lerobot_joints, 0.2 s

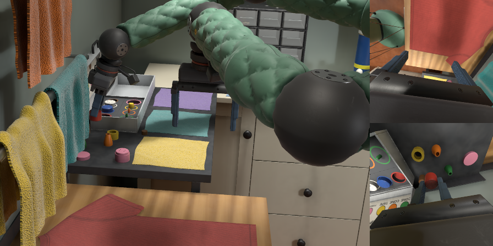R joints 98 40 -113 83 87 -62 46, 957 -275 95, 26 0 -97, 0 100 0, 31. L joints 99 50 -93 125 97 -90 -15, 620 161 252, 0 0 -100, 100 0 0, 110. Torso joints 679. Base. Camera 562 1331 708, 8 -93 -37, -99 -10 4
{"right_j1.pos": 98.0, "right_j2.pos": 39.6, "right_j3.pos": -113.0, "right_j4.pos": 83.2, "right_j5.pos": 86.8, "right_j6.pos": -61.7, "right_j7.pos": 45.5, "right_grip.pos": 28, "left_j1.pos": 99.4, "left_j2.pos": 50.1, "left_j3.pos": -92.5, "left_j4.pos": 125.0, "left_j5.pos": 97.2, "left_j6.pos": -90.2, "left_j7.pos": -15.3, "left_grip.pos": 100, "t1.pos": 679.2, "forward.pos": 0.0, "left.pos": 0.0, "turn_left.pos": 0.0}

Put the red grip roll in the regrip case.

{"right_j1.pos": 98.3, "right_j2.pos": 42.6, "right_j3.pos": -113.1, "right_j4.pos": 83.3, "right_j5.pos": 87.5, "right_j6.pos": -61.7, "right_j7.pos": 42.3, "right_grip.pos": 26, "left_j1.pos": 99.4, "left_j2.pos": 50.0, "left_j3.pos": -92.5, "left_j4.pos": 124.9, "left_j5.pos": 97.3, "left_j6.pos": -90.2, "left_j7.pos": -15.3, "left_grip.pos": 100, "t1.pos": 678.6, "forward.pos": 0.0, "left.pos": 0.0, "turn_left.pos": 0.0}
